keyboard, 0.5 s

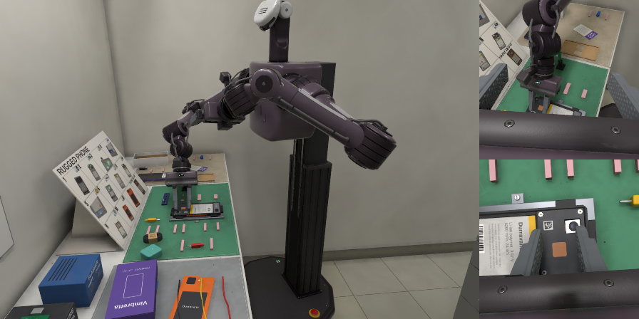R -206 528 983, 6 85 -52, -99 0 -11, 35. L -86 213 929, -43 45 78, 90 13 42, 110. Base. Camera 562, 0 34 94, 100 0 0

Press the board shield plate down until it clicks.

R> f9 w1
